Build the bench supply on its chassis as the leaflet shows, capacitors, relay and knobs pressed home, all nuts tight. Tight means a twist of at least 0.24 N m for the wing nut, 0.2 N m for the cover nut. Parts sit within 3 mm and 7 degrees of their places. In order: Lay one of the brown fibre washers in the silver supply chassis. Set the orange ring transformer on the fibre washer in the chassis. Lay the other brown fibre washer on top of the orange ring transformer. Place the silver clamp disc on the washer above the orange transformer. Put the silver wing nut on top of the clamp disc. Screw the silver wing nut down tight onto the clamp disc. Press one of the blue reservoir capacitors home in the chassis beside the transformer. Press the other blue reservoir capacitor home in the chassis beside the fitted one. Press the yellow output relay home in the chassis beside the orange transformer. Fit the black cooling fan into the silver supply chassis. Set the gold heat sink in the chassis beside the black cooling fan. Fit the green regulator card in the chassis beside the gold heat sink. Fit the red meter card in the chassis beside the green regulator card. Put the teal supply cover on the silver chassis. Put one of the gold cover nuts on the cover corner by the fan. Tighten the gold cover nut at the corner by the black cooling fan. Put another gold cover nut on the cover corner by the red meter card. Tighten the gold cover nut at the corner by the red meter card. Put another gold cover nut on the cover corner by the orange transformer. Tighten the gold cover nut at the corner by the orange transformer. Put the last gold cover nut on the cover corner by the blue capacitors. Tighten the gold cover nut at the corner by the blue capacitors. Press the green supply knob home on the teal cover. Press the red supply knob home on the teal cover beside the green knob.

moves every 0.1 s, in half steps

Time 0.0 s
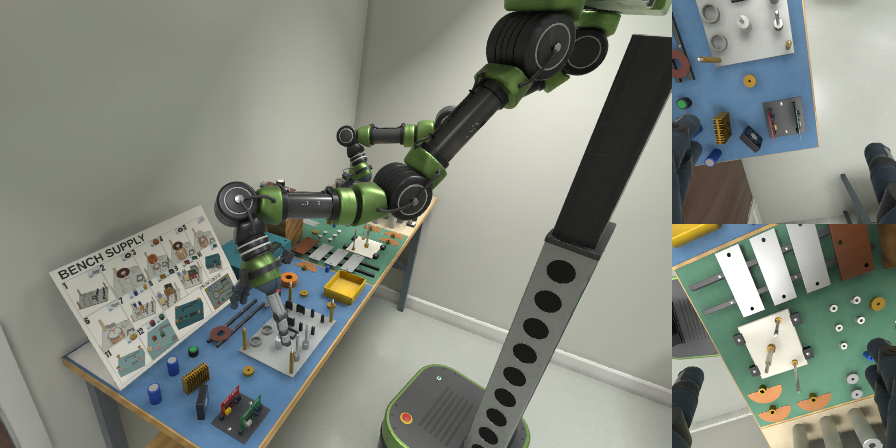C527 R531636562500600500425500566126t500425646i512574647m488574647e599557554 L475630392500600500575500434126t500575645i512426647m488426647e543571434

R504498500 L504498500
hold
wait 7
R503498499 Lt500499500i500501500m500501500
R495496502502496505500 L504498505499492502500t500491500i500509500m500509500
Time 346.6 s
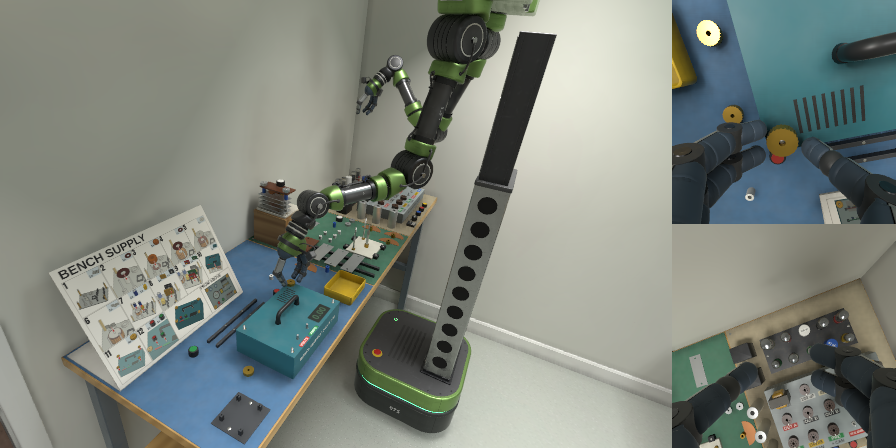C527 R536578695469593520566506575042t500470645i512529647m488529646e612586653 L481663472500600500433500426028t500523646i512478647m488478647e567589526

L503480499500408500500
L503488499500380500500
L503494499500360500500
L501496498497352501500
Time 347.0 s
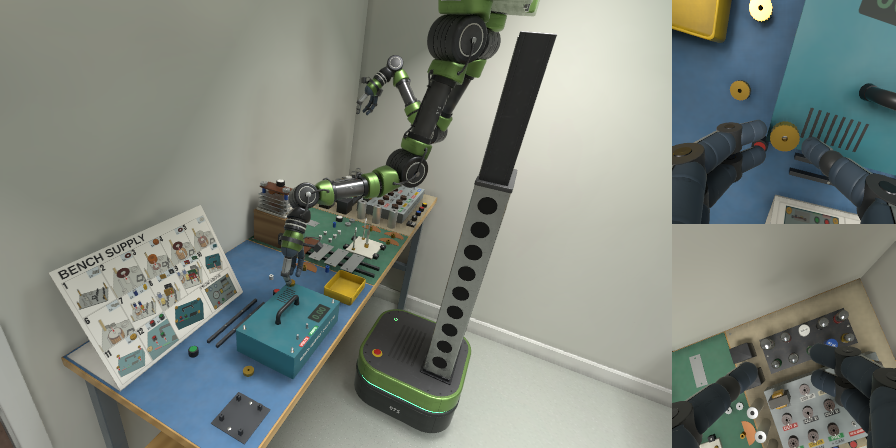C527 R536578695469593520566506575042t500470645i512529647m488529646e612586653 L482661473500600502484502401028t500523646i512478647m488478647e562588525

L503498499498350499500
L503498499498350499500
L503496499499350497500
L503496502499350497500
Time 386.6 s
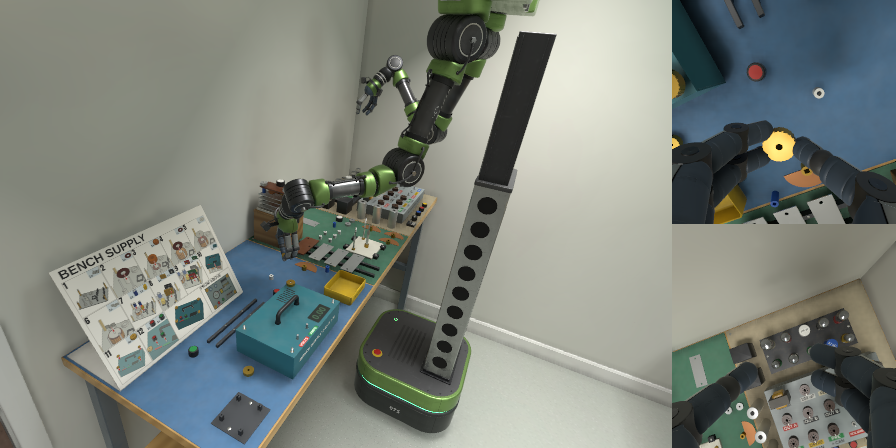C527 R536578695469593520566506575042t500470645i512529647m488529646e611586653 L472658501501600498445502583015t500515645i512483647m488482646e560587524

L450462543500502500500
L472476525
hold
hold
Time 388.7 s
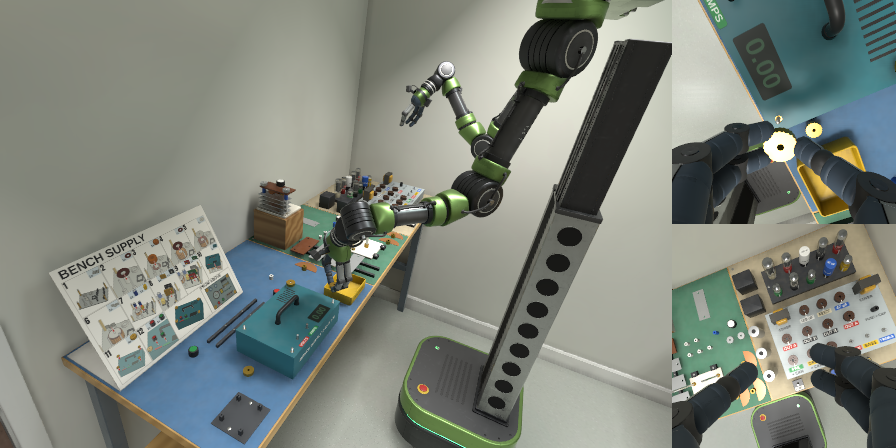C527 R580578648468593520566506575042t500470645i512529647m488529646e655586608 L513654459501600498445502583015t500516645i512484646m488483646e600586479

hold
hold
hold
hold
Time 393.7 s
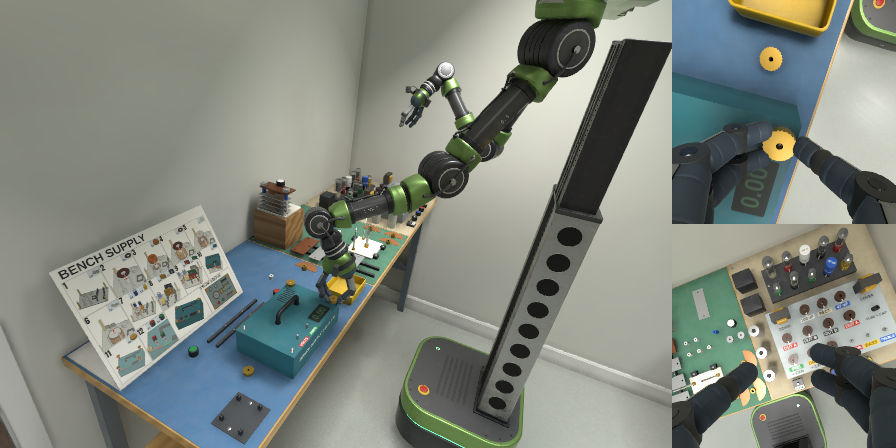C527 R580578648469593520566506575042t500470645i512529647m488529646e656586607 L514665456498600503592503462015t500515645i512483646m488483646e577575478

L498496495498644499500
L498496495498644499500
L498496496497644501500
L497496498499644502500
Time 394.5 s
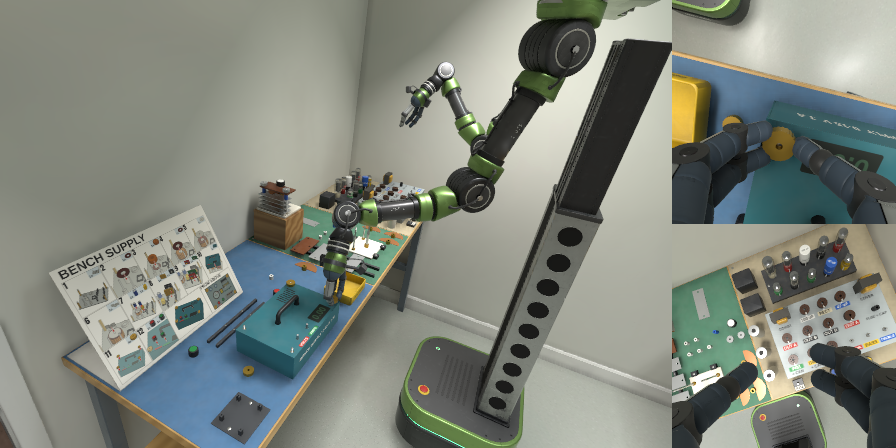C527 R580578648468593520566506575042t500470645i512529647m488529646e656586607 L513665456503600503469503405015t500515645i512482646m488483646e601587484

L501498503498620503500
L501498503498596503500
L502498501498560503500
hold
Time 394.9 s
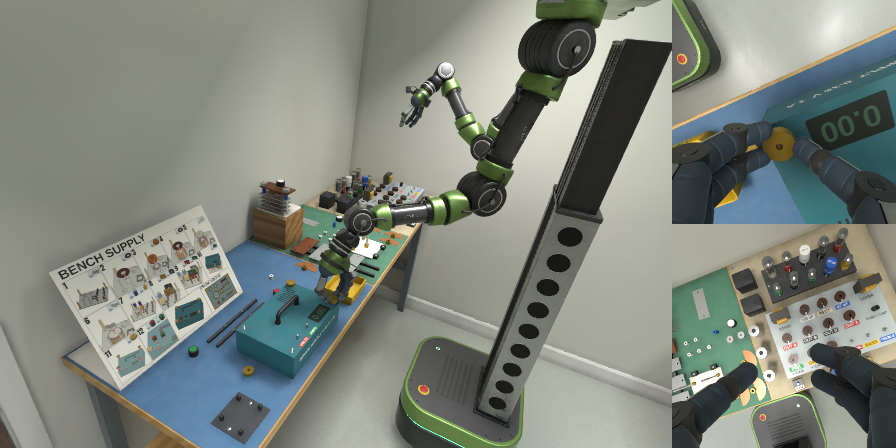C527 R580578648468593520566506575042t500470645i512529647m488529646e656586607 L512665457503600499416502446015t500515645i512483646m488483646e608588484

hold
hold
L503498499503500499500
hold
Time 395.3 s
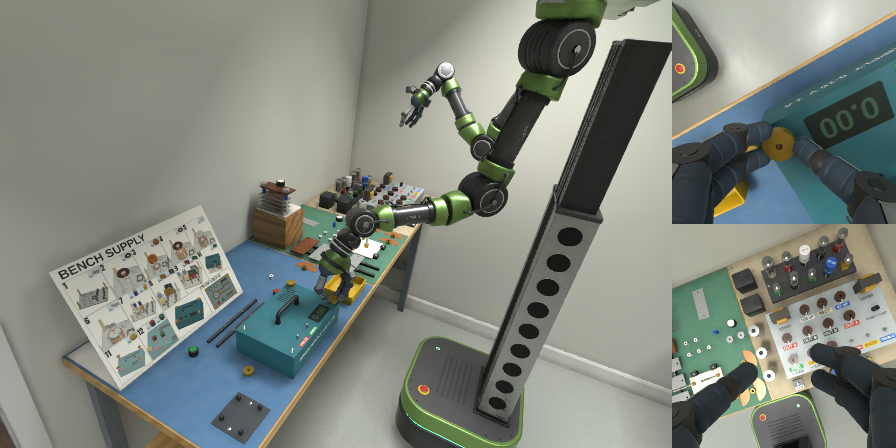C527 R580578648468593520566506575042t500470645i512529647m488529646e656586607 L512665457502600498413501450015t500515645i512483646m488483646e609589484

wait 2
Lt500496499i500505499m500504499
Lt500500501i500501500m500501500
Lt500501500i500499500m500499500
Lt500503500i500497500m500497500
Lt500504499i500496499m500496499
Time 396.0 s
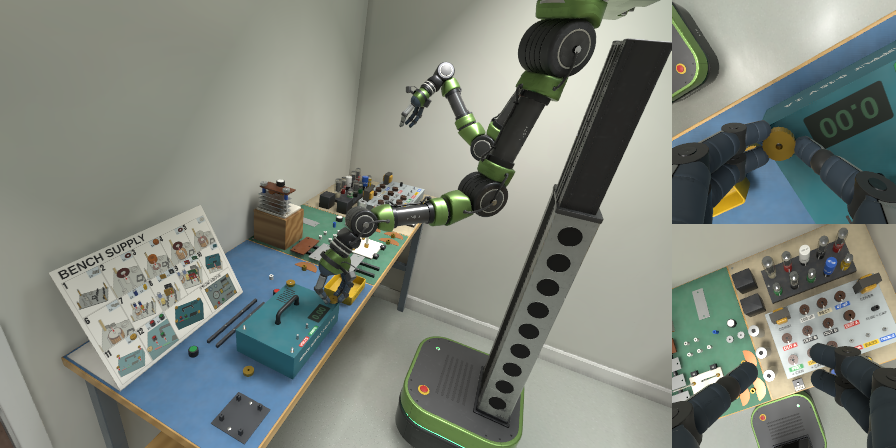C527 R580578648468593520566506575042t500470645i512529647m488529646e656586607 L512664456503600499413502451019t500517646i512481647m488481646e609589484

Li500496500m500496500
Li500498500m500497500
Lt500502500i500501500
L502494501501500503500t500503500i500501500m500501500
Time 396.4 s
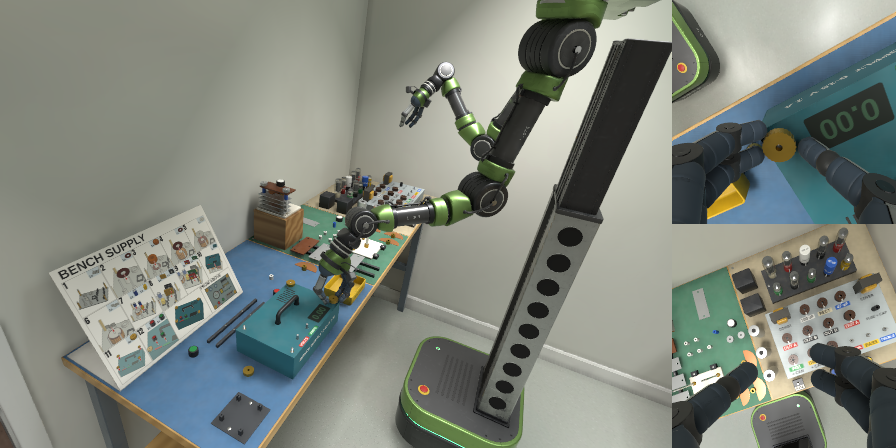C527 R580578648468593520566506575042t500470645i512529647m488529646e656586607 L513665456503600499413502450026t500521645i512478646m488477646e608589484

L503486502502500505500
L506480501502488505500
L507474499502466505500
L507478499501432503500
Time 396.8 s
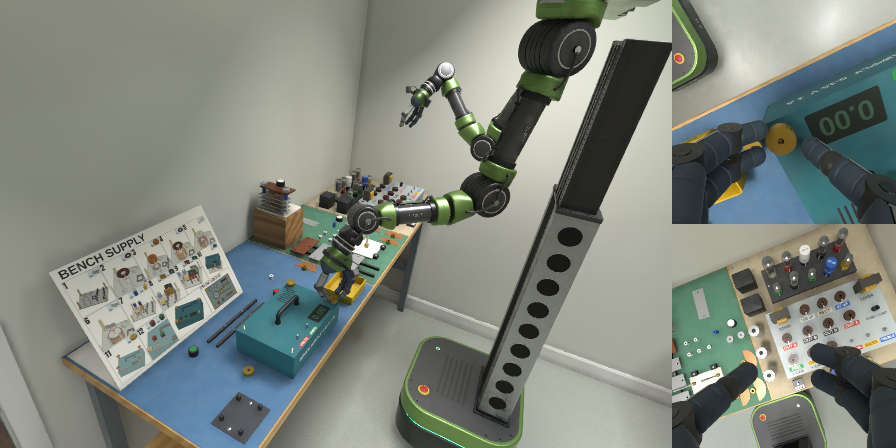C527 R580578648468593520566506575042t500470645i512529647m488529646e656586607 L513662457500600500419500442027t500523645i512479646m488478646e610589485

L507486499502398501500
L503492499500372500500
L501496498498358499500
L499496497497352501500
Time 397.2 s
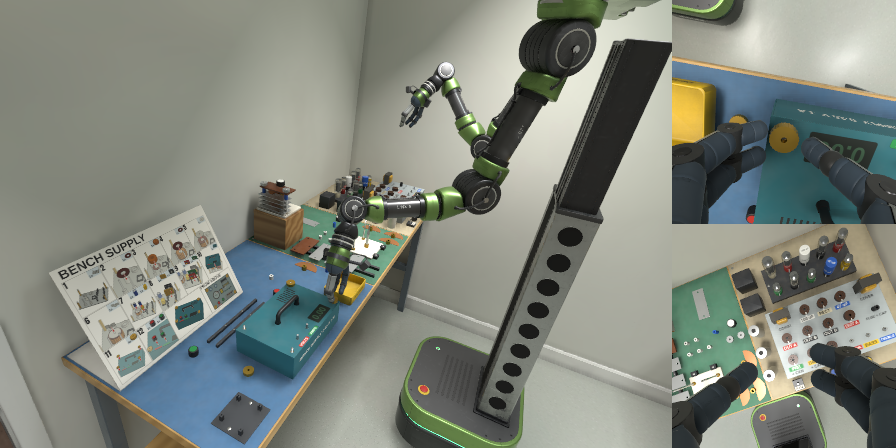C527 R580578648468593520566506575042t500470645i512529647m488529646e656586607 L514661457500600501473501404027t500523645i512479646m488479646e604587485

L501496498497350501500
L503496499498350499500
L504496500498350499500
L504496500501350498500
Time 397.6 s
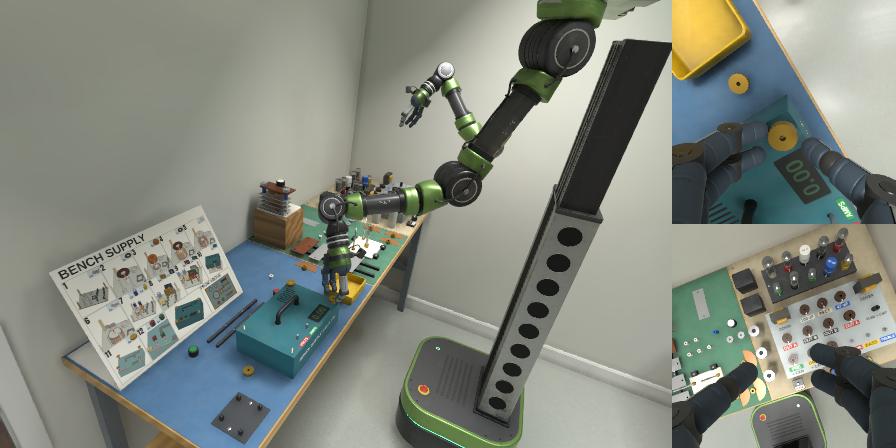C527 R580578648468593520566506575042t500470645i512529647m488529646e656586607 L514661457499600500553501415027t500523645i512479646m488479646e589582483

L504496500501350498500
L503498499501352498500
L498504499502352497500
L497506498502352497500
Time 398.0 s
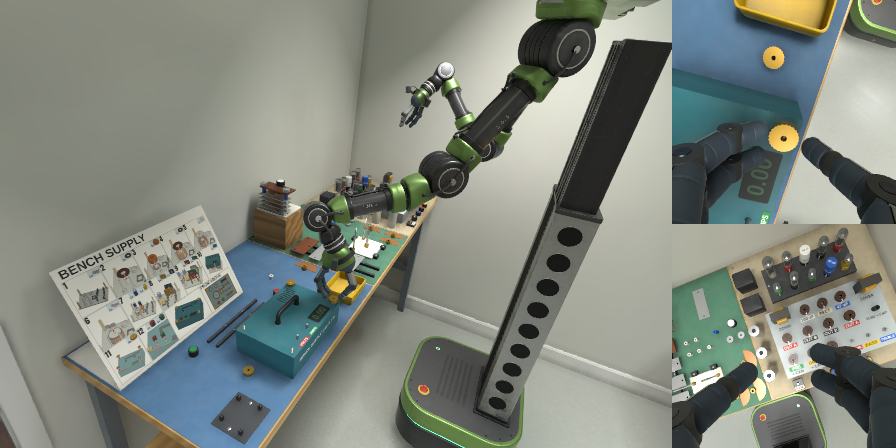C527 R580578648468593520566506575042t500470645i512529647m488529646e656586607 L513661457499600500598501482027t500523645i512479646m488479646e577575478

L498504499501350498500
L503496499501350498500
L510490503501350498500
L510486503503350499500
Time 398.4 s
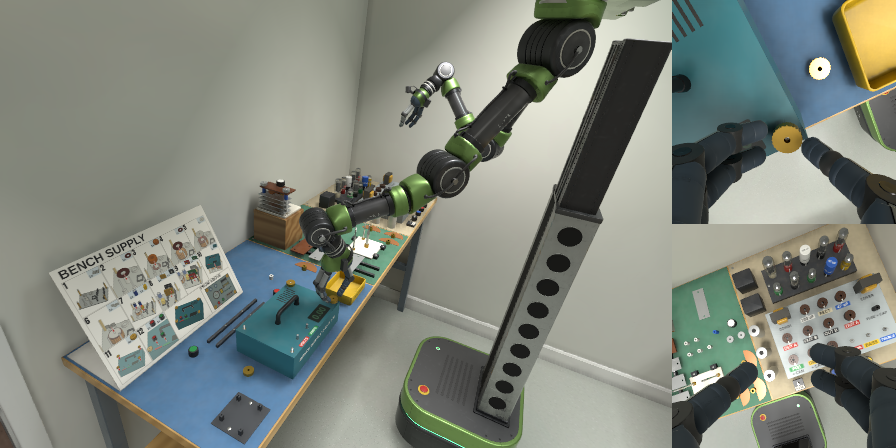C527 R580578648469593520566506575042t500470645i512529647m488529646e656586607 L513661457499600499580501560027t500523645i512479646m488479646e575572472

L509490505502352501500
L505494503502352501500
L502496504502352501500
L502496504503350499500
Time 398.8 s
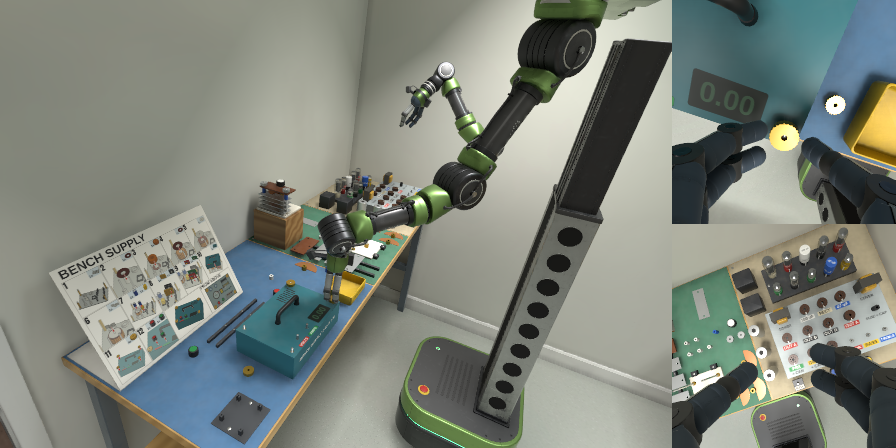C527 R580578648468593520566506575042t500470645i512529647m488529646e656586607 L513661457500600499520501598027t500523645i512479646m488479646e587579472

L502496501502350501500
L502498501502350501500
L502498501501350503500
L502498501501350503500
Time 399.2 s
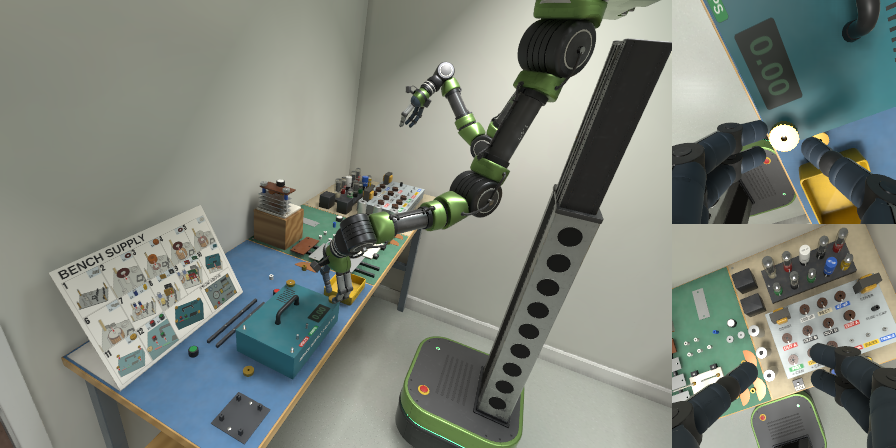C527 R580578648468593520566506575042t500470645i512529647m488529646e656586607 L513661457501600499433501574027t500523645i512479646m488479646e600586477

L502498501501352503500
L500496500501364503500
L500496500500386504500
L500502500500420504500
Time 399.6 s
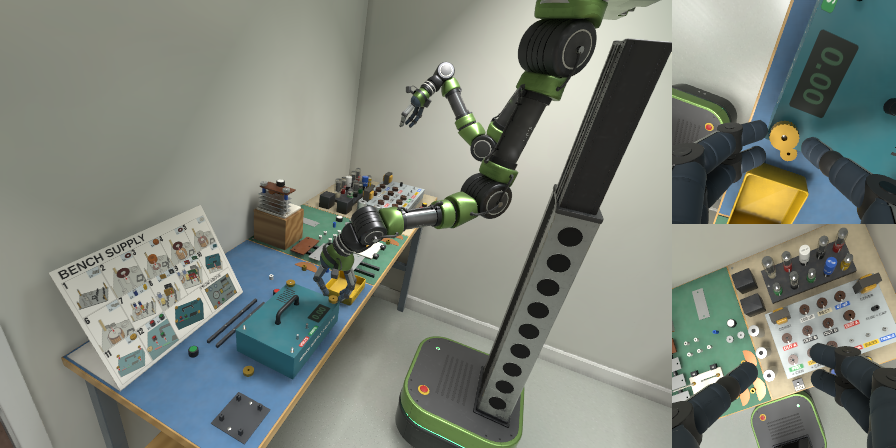C527 R580578648468593520566506575042t500470645i512529647m488529646e656586607 L513660457501600500401501511027t500523645i512479646m488479646e610589482

L500514500500454504500
L502522501
L502522501
L503516499
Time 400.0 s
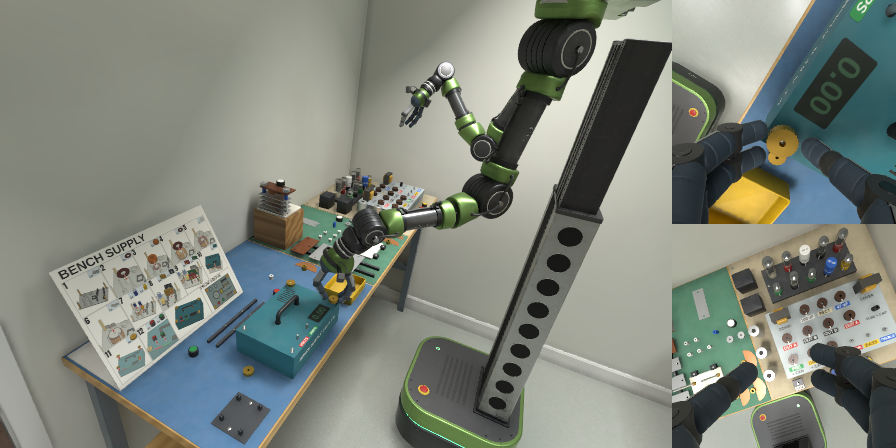C527 R580578648468593520566506575042t500470645i512529647m488529646e656586607 L513664457499600500400499497027t500523645i512479646m488479646e611589483

hold
hold
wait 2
Lt500495500i500504500m500504500
hold
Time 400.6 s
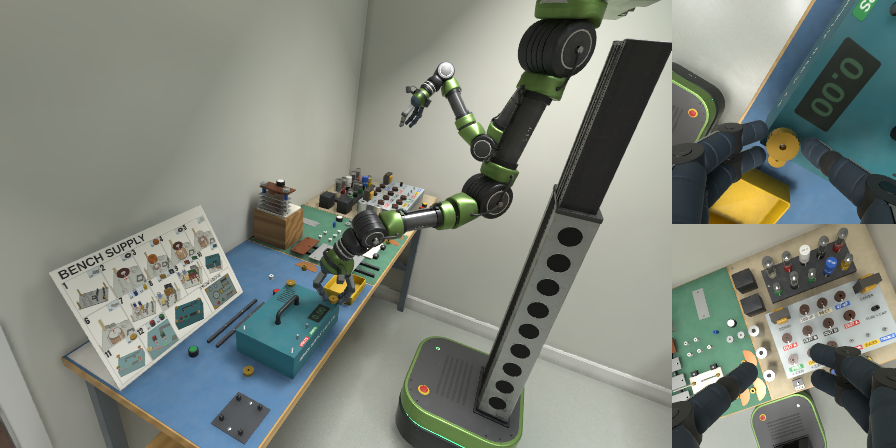C527 R580578648468593520566506575042t500470645i512529647m488529646e656586607 L513664457499600500400499497026t500522645i512479646m488479646e611589483

Lt500495500i500504500
Lt500501500i500504500m500504500
Lt500501500i500504501m500504501
Li500499500
Lt500496499i500501500m500500499
Lt500491497i500504498m500503498
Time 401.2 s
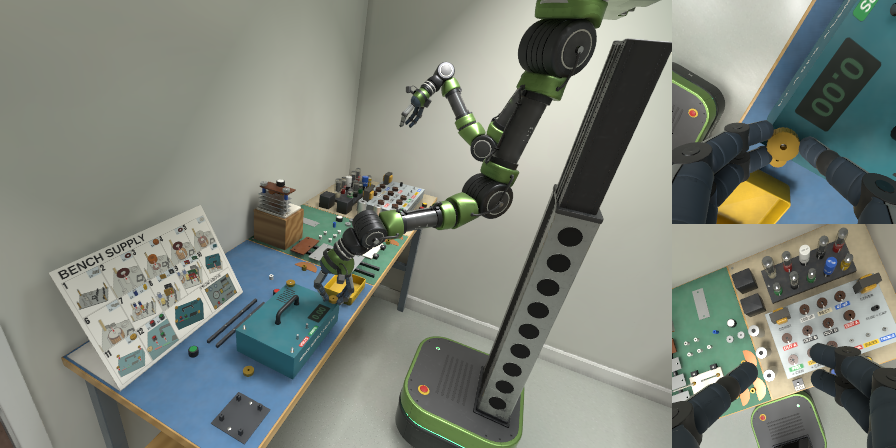C527 R580578648468593520566506575042t500470645i512529647m488529646e656586607 L513664457499600500400499497020t500520646i512483647m488484647e611589483

Lt500490497i500506498m500504498
Lt500493498i500504498m500503499
Lt500493498i500505498m500505498
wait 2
Lt500492497
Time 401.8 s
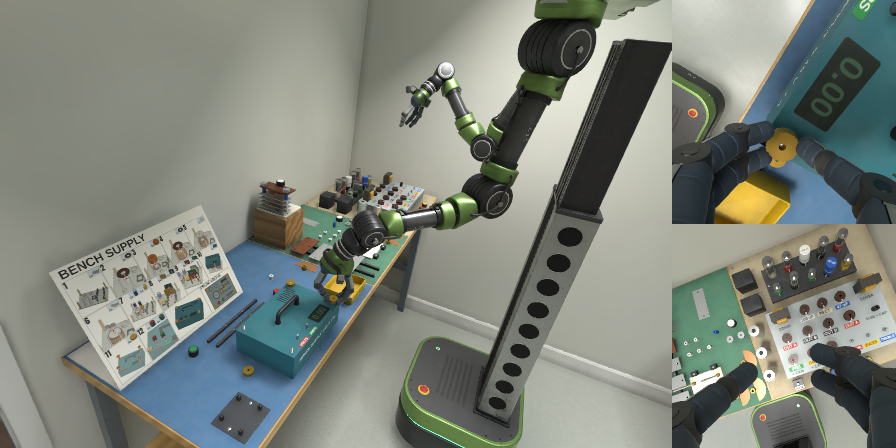C527 R580578648468593520566506575042t500470645i512529647m488529646e656586607 L513664457499600500400499497017t500518645i512484646m488484646e611589483

L502498501500512500500
L500498500501534498500i500506498
L500498500501566498500
L502498501500598500500
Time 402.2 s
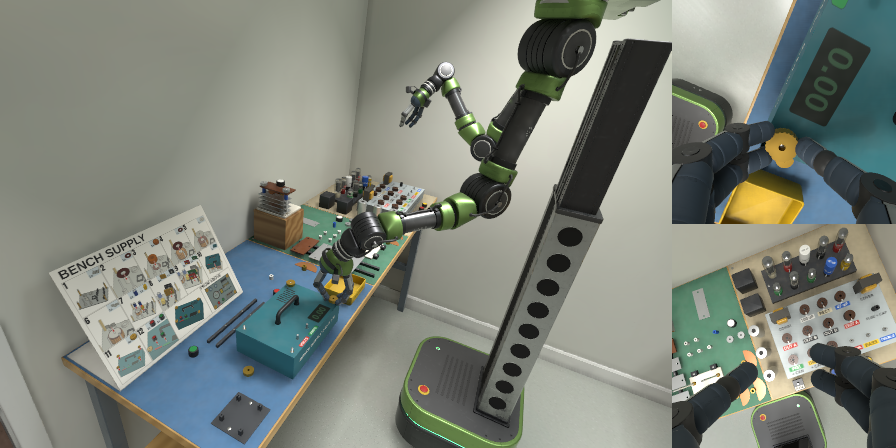C527 R580578648468593520566506575042t500470645i512529647m488529646e656586607 L513664457500600500401500512017t500518645i512484646m488484646e610589482

L501498503500624500500
L501496503502640501500t500492497m500506498
L501496503502646501500t500491497i500506498
L502496504503648502500
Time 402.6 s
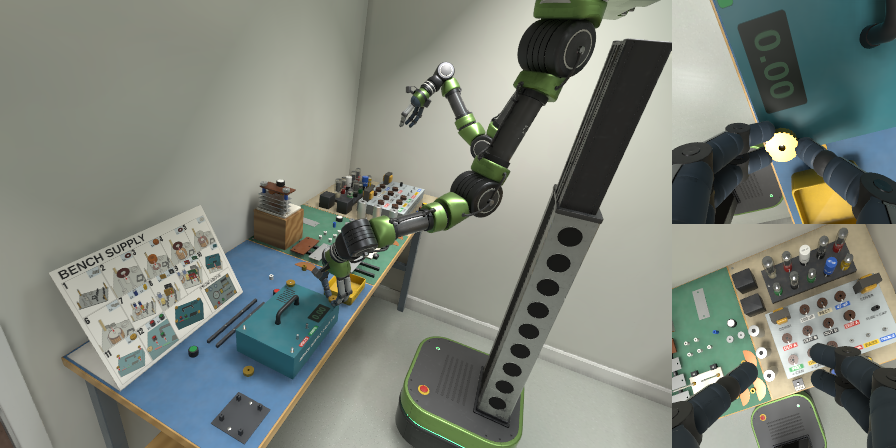C527 R580578648468593520566506575042t500470645i512529647m488529646e656586607 L513665457501600499433501574016t500518645i512484646m488484646e601586477

L503496502504650500500t500491497m500507498
L503496502503650499500
L503496502503650499500
L503496502503650499500
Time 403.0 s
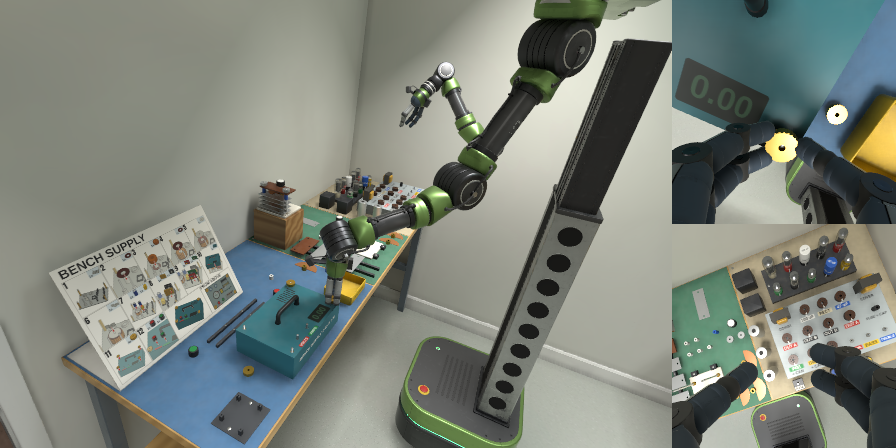C527 R580578648468593520566506575042t500470645i512529647m488529646e656586607 L513665457500600500519500598016t500517645i512484646m488484646e587579471

L504496500501650498500
L504496500501650498500
L504496500499650497500
L505496498499650497500
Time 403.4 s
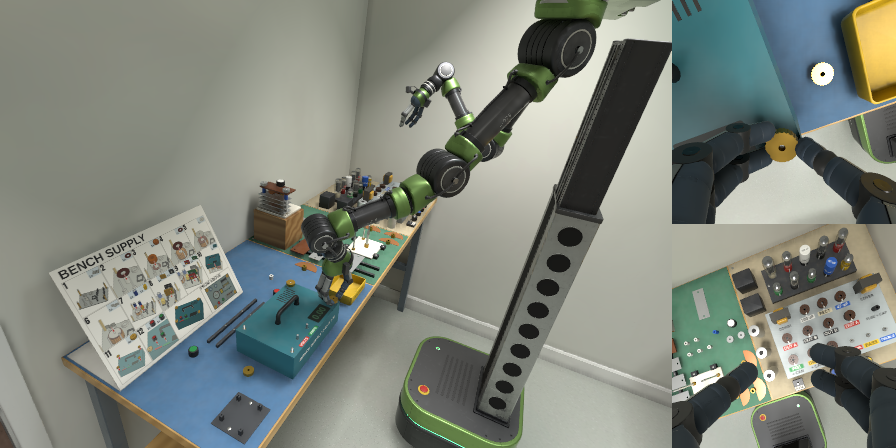C527 R580578648468593520566506575042t500470645i512529647m488529646e656586607 L514665457500600500585500553016t500517645i512485646m488484646e574572471

L504496498499650497500
L504498498499650497500
L504498498498650499500
L504498498498650499500
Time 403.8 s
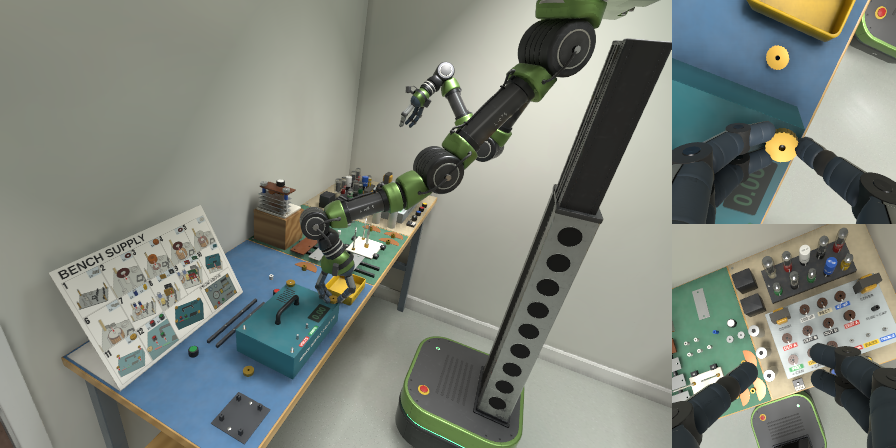C527 R580578648469593520566506575042t500470645i512529647m488529646e656586607 L514665457500600501596500473016t500517645i512485646m488485646e573572476

L502496497498650499500
L501496498498650499500
L501498498498650499500
L501498498497650501500
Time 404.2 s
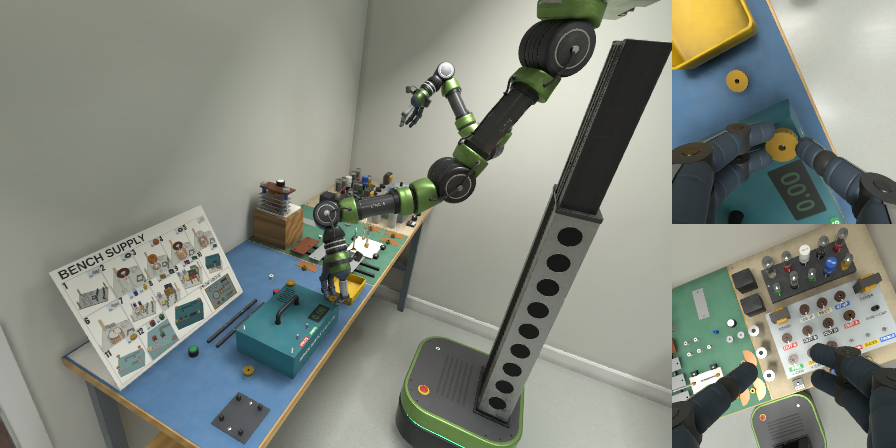C527 R580578648468593520566506575042t500470645i512529647m488529646e656586607 L514665457501600501554500416016t500517645i512485646m488485646e584580483

L501498498497650501500
L501498498499650502500
L500498500499648502500
L500498500499646502500
